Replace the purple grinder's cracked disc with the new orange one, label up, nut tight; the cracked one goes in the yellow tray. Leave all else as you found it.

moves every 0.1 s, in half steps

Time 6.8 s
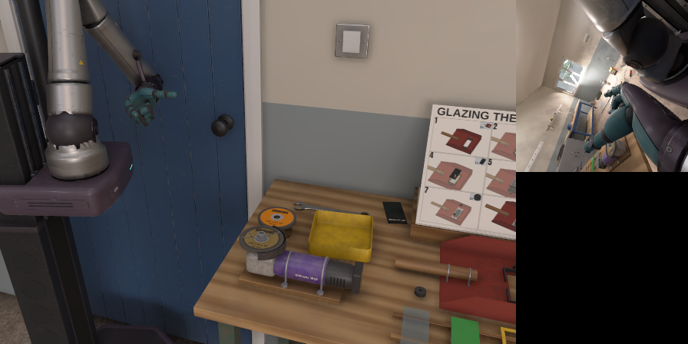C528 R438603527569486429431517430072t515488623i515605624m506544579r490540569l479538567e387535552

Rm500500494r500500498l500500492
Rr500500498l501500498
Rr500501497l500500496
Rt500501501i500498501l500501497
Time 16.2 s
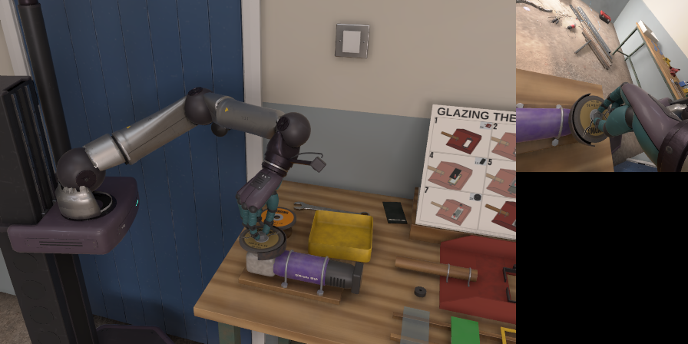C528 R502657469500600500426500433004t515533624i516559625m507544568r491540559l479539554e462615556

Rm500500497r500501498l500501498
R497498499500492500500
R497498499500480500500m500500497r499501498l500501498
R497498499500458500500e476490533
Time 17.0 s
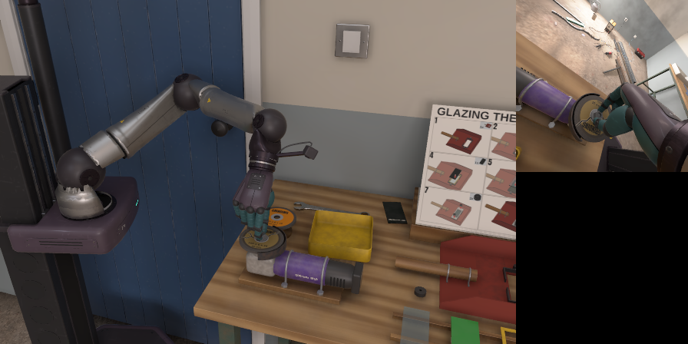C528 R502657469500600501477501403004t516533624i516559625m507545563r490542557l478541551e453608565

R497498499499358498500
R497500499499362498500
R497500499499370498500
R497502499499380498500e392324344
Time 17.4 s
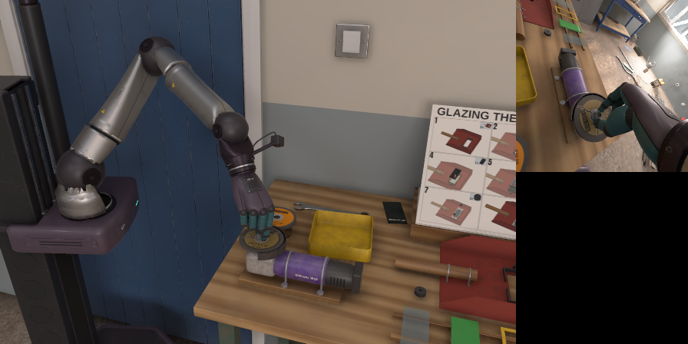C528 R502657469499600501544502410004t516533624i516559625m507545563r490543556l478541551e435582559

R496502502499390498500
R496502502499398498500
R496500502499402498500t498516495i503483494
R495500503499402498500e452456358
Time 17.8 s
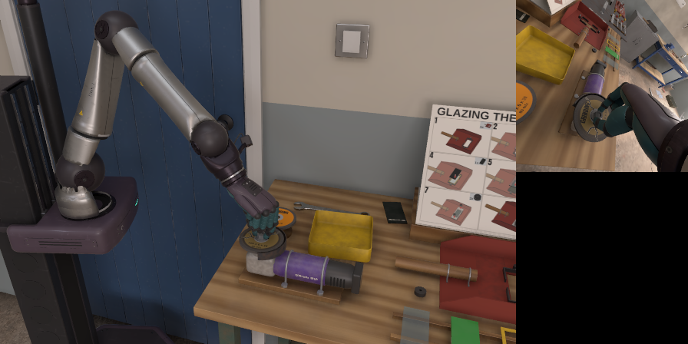C528 R502657469499600501590501457004t516533624i516560625m507545563r490543556l478541551e421561530

R495498503499400498500
R496500502501394497500
R496500502502382499500
R497500499502368499500
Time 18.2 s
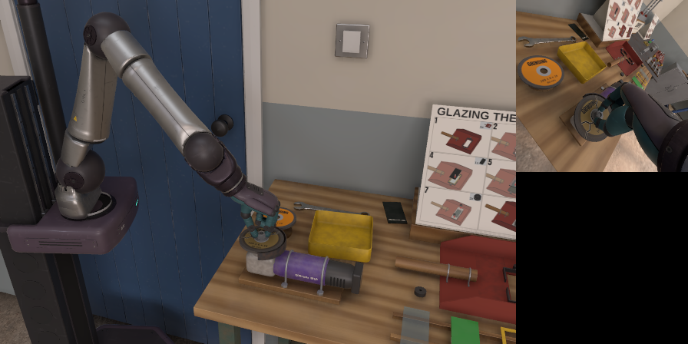C528 R502657469499600499599501517004t514534624i516561626m507545563r490543556l478541551e420559514

R497500499502360499500e585542429
R497500499503356501500
R496500500503354501500
R496500500503354501500
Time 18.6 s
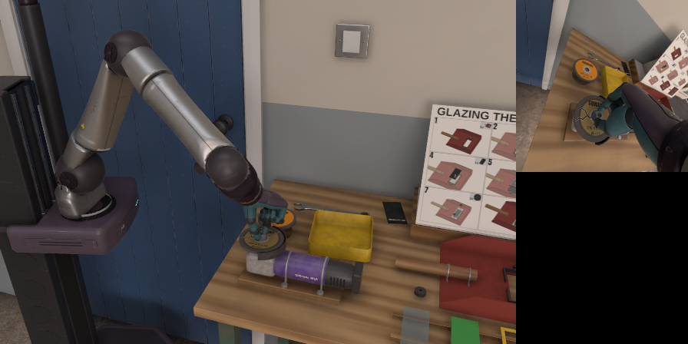C528 R502657469500600498555501584004t514533624i516560626m507545563r490543556l478541551e433566503

R495500498503354501500e582568444
R495500498504356503500
R495500498502356504500
R495500498502360504500e552554471
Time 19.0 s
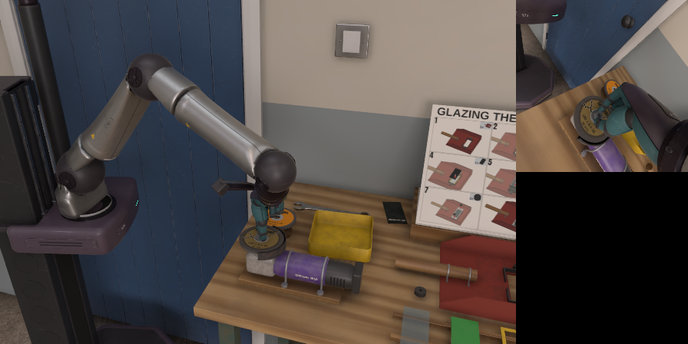C528 R502657469501600499486501599004t514533624i516560626m507545563r490543556l478541551e445576495

R496500500501376502500t502516494e533540467
R497500499501398502500t502511497i502487496e515526463
R496498497499436503500t500504499i500497499
Rt500499500i500502500e500508478
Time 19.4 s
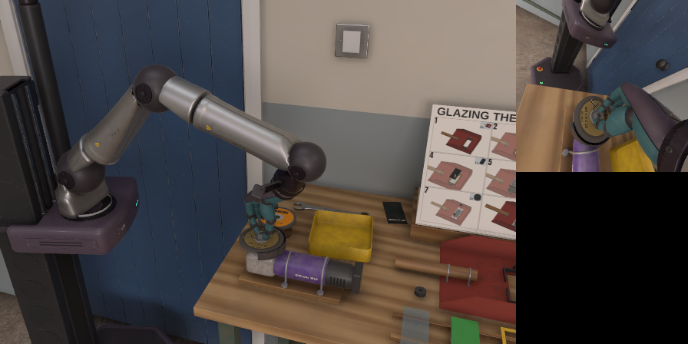C528 R502657469500600500429500571006t514532624i515560626m507545563r490543556l478541551e449581490

Rt499497500i499504500
R497498499500498500500t500495500i500506500m500500501
Rt501494500i500507500m500500502r500499502l500499504
Rt501496500i500505500m500499507r500498506l500499503
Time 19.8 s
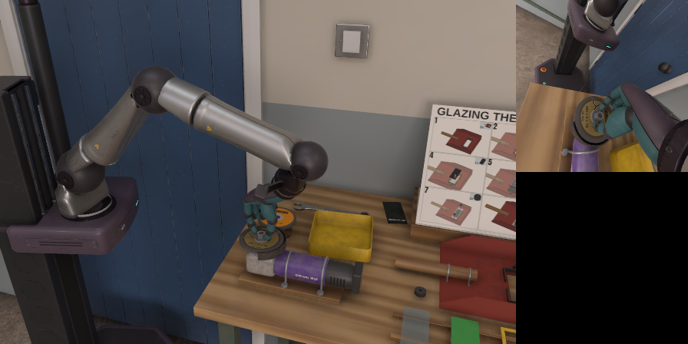C528 R502657469500600500428500569013t514527624i515566626m507545563r490543556l478541552e448581488

Ri500502500m500499504r500499504l501497504
Rm500499504r500497504l501499504
Rr500498504l501500504
Rm500500502
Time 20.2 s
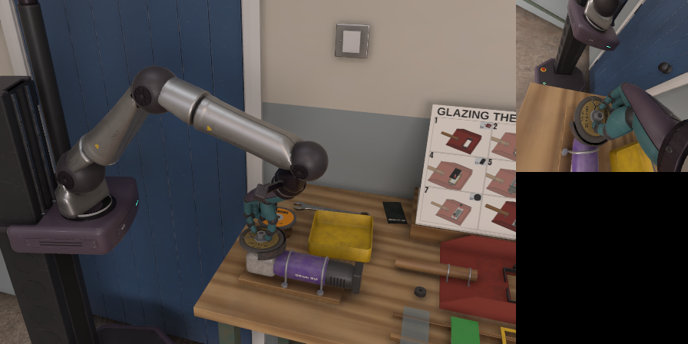C528 R502657469500600500428500569016t515525624i515568626m507543569r490539563l479539558e448581488

Rm500500502l500500502
Rm500500502r500501501
Rm499500502r500501501
Rm499500502r500501501
Rm500500502r500500501
Rt500501500m500500502r500500501
R498500501
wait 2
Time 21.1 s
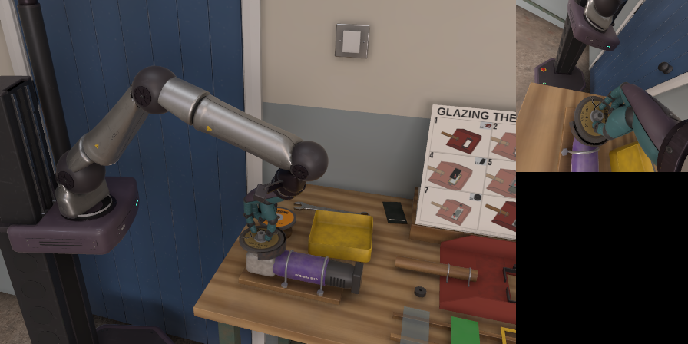C528 R502657469500600500428500569015t515526624i515568626m506543574r490540566l478539560e448581488

R499496503500532500500t500499500
R499494503500568500500
R498494501500608500500
R496496500500630500500
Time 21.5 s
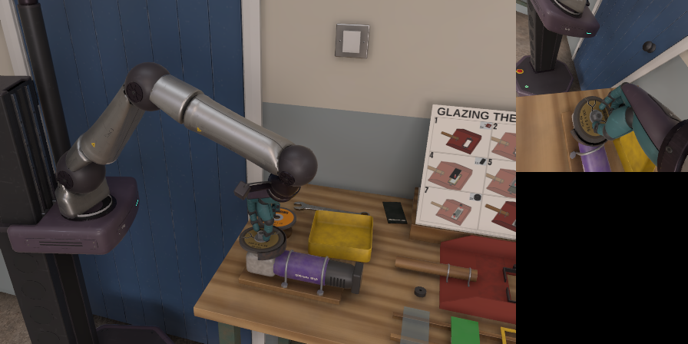C528 R502657469499600499460501592016t515525624i515568626m506543574r490540566l478539560e445579487

R497496499502644499500
R497496499501650497500e422434531
R497496499501652497500
R498498501501652497500
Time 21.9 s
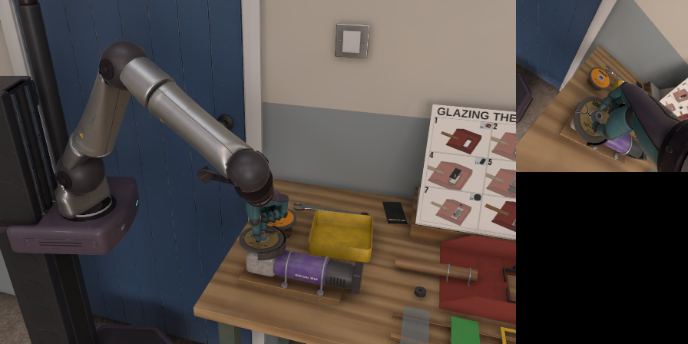C528 R502657469499600500542501591016t515525624i515568626m506543574r490540566l478539560e433569491

R497498499501652497500
R497498499499650498500
R496498500499644498500
R496498500499636498500
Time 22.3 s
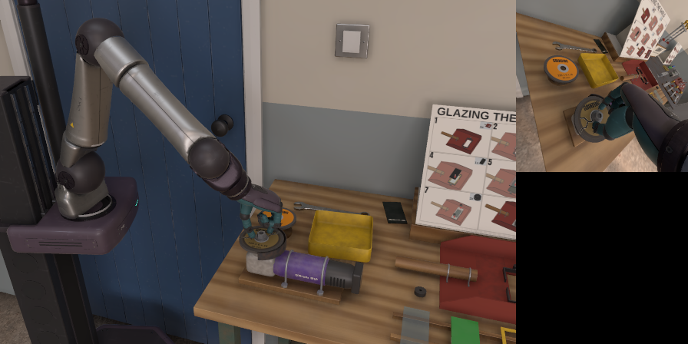C528 R502657469499600501596501529016t515525624i515568626m506543574r490540566l478539560e419560502

R496498500499620498500
R497498499499602498500
R498498501499588498500e487494565
R500498500497580499500
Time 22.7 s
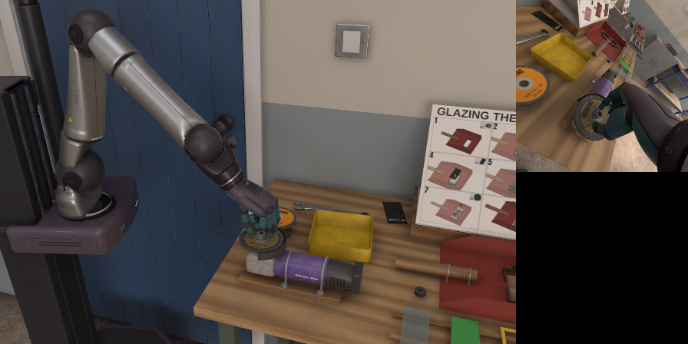C528 R502657469499600502596501471016t515525624i515568626m506543574r490540566l478539560e413557512

R500498500497578499500
R500500500497576499500
R500498500497576499500
R500496500497578499500e561552640
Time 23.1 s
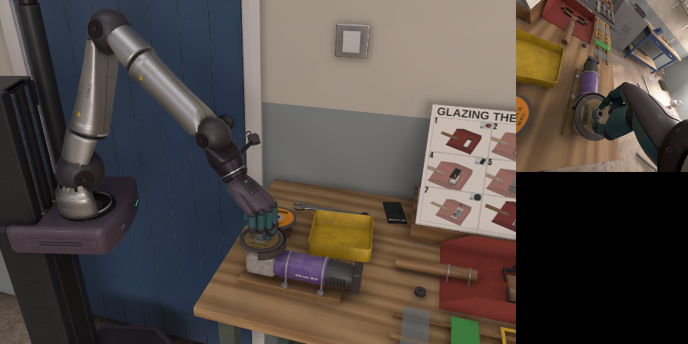C528 R502657469500600502578501437016t515525624i515568626m506543574r490540566l478539560e417559527

R500496500498592501500
R500494500498612501500
R500494500498630501500
R500494500496640502500
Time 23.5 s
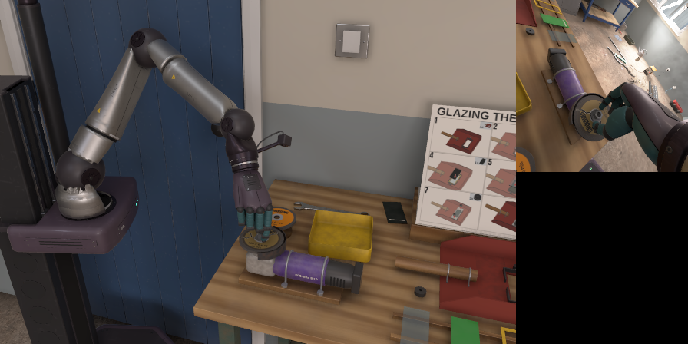C528 R502656469501600502520501402016t515525624i515568626m506543574r490540566l478539560e432575553

R498498501498646501500
R497500499498650501500t500502500i499498500
R497502499501652502500t501504499i500496499
R496502497501652502500t501508498i501491498m500500498r500500498l501500498
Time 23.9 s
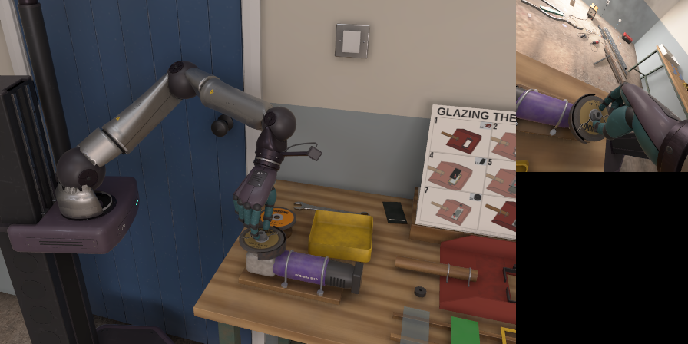C528 R502656470502600500439501420012t515528624i515566625m506543573r490540566l478539559e451598558

R497504499502640504500t500504500i500495500m500500501r500501500l501500500
R496506497502620504500i500500501r500500501
R497506499504586503500t499501501i499504500r500500501l500500501e545520418
Rt500503501
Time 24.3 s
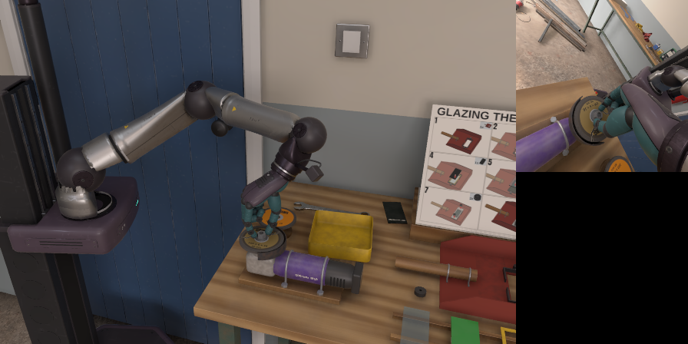C528 R502657469500600498404500473008t515531624i515565625m506543574r490540566l479539560e464607543

R496502500504520500500t500504500e505488470
Rt500501500
R497500499502484499500t501505498i501496499m500500499r500500499
R496500497500458500500t501509497i501492498m500500497r500500497l500500498
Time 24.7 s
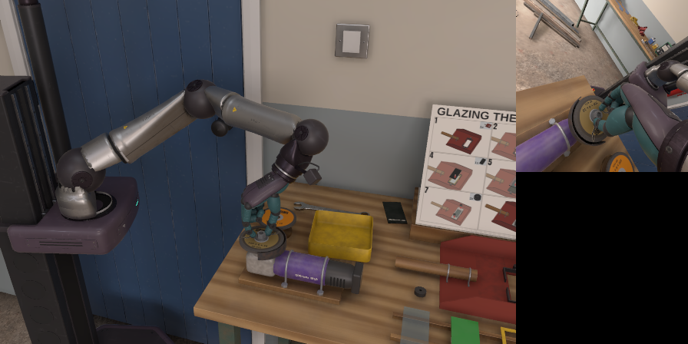C528 R502657469500600500404500474006t515533624i516564624m506543574r490540566l479539559e465605540

R497500499500422500500t501512496i501490498l501500497
R495498498500392500500m500500497r500500497
R496496497500372500500m500500497r500500497l501501497e419444587
R496496497498362501500m500500497r500500497
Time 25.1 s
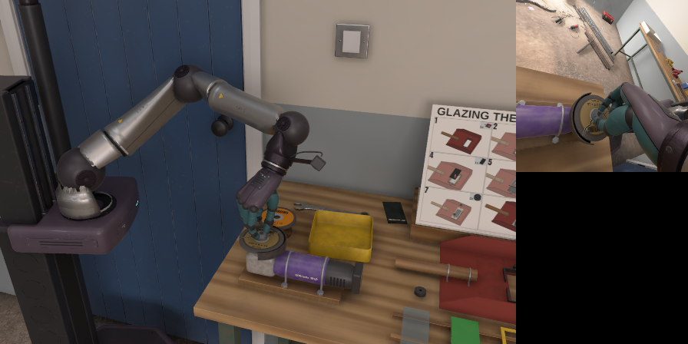C528 R502657470501600501428501431004t516534624i515562624m506543570r490540562l479539556e456598551

R496498497498360501500m500500497r500500497l500500498
R497498499498358501500m500500497r500500497l500500498
R497498499497358499500t499509497m500500497l500500498
R497498499497358499500
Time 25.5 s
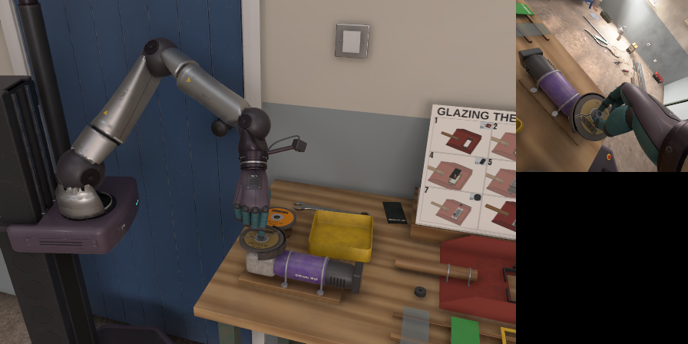C528 R502657469500600501509501400004t516534624i515562624m506543566r490540558l479540553e438582556

R497500499499368498500t499510497i501492498m500500497r500501498l500501498
R497500499499384498500
R497500499499398498500
R498498501499410498500m500501499r499501499l500501499
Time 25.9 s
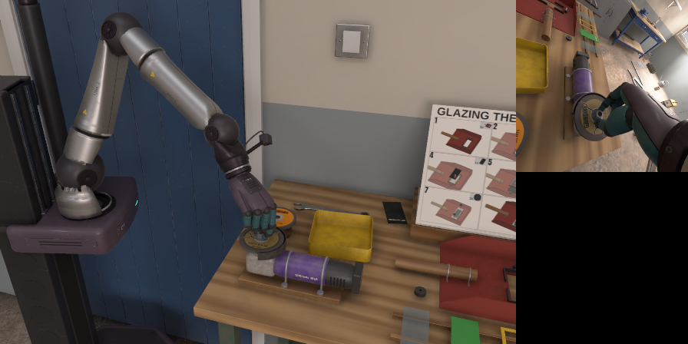C528 R502657469499600501568502427003t515535624i515562625m507543564r491541557l479541551e422563536

R498498501499418498500
R498498501499426498500
R498498501499428498500m500501500r500502500
R498498501499428498500
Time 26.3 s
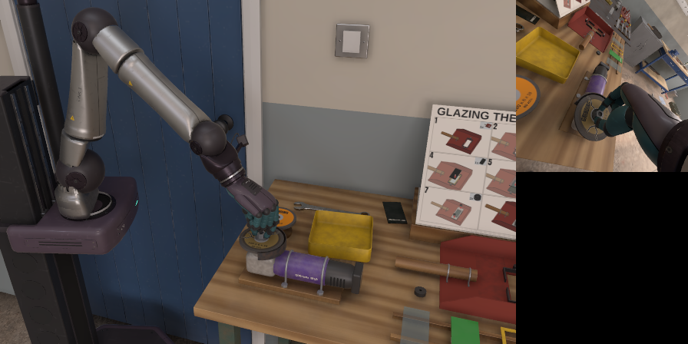C528 R502657469499600500592501462004t515535624i515562625m507545563r490542556l478542551e413557516

R498498501501420497500
R498498501502414499500
R500498500502404499500
R500498500502388499500t501508498i502490497r500500499
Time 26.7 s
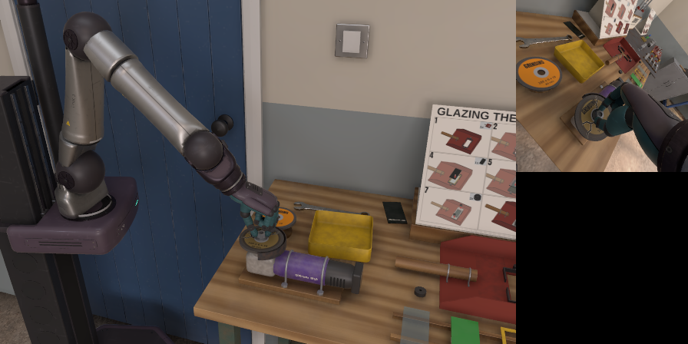C528 R502657469498600500599502510004t514535624i515563625m507545563r490543556l478542551e413557505

R500498500501374497500e559530431
R499498503501364497500
R499498503502360499500
R496498502502360499500t502511497i501493498
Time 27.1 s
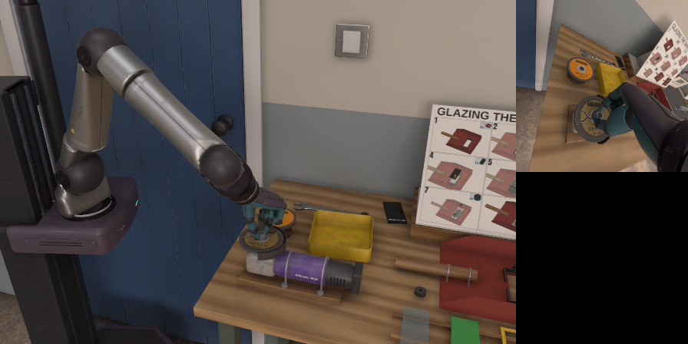C528 R502657469500600499565501576005t514533624i516561624m507545563r490543556l478542551e423563493

R496498502501360502500
R496498502501360502500
R496498502501358502500
R496498502501358502500
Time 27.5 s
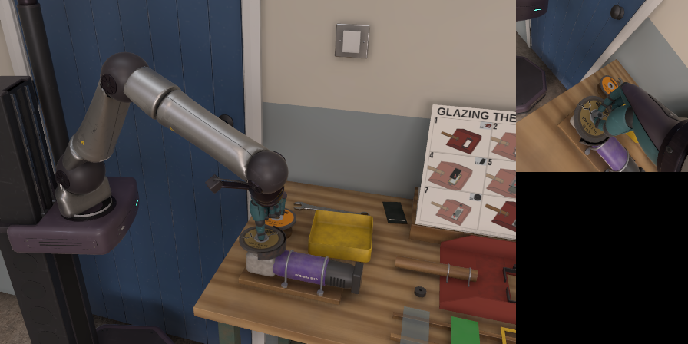C528 R502657469501600500490500599005t515533624i516561624m507545563r490543556l478542551e435573483

R496498502499366503500
R496498502499384503500e559544510
R497498504499410503500t501507498i501496499
R496498502498444501500t500501500i500499500
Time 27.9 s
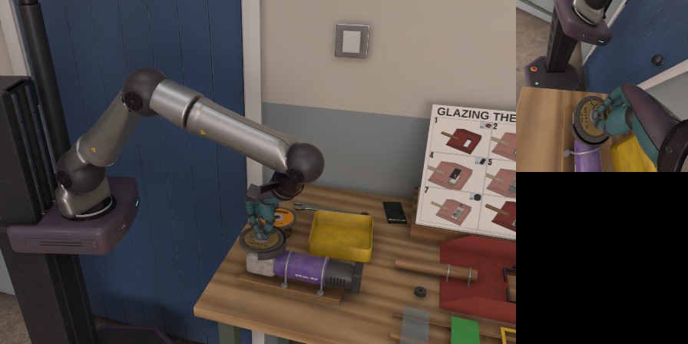C528 R502657469500600501433500574006t516532625i516561624m507545563r490543556l478542551e445581483

R496498502t500498500i500502500
Rt499497500i500504500
Rt499497500i500505500
R500498500498500501500i500501500
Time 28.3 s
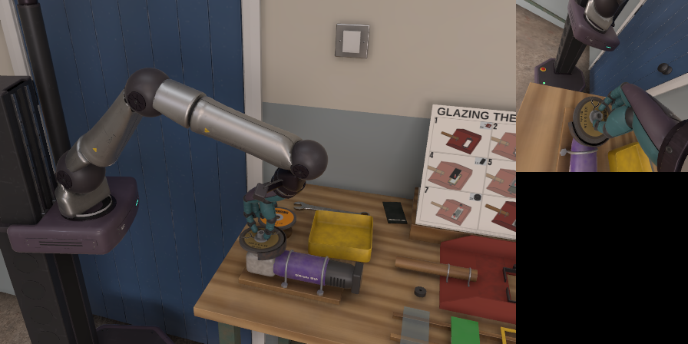C528 R502657469500600500428500569012t515528625i516565625m507545563r490543556l478542551e446581484

hold
Rt500497499i499500500m500499504r500499502l500499501
R498500501i499502501m500498507r500498506l500498505
Rt500498500i499503501m500498505r500499505l500499504
